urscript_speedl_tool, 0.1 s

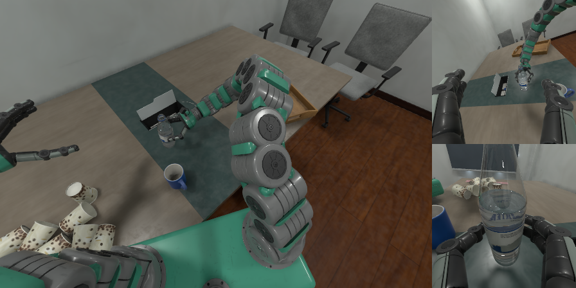R -224 616 496, -83 25 -50, -54 -12 83, 54, tips 0 -35 145, 12 36 146, -12 36 146. L -418 331 282, 51 23 83, 71 44 -56, 126, tips 0 75 145, 12 -74 147, -12 -74 147. Camera 1481, 0 82 58, 100 0 0

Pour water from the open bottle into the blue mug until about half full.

speedl(in_tool([0.037, -0.012, 0.130, -0.02, 0.00, -0.58]), a=5) # right
rq_move(176) # right
set_thumb([0.000, 0.000, 0.000]) # right
set_index([0.000, 0.000, 0.000]) # right
set_middle([0.000, 0.000, 0.000]) # right
speedl(in_tool([0.000, 0.000, 0.000, 0.00, 0.00, 0.00]), a=5) # left
rq_move(0) # left
set_thumb([0.000, 0.000, 0.000]) # left
set_index([0.000, 0.000, 0.000]) # left
set_middle([0.000, 0.000, 0.000]) # left
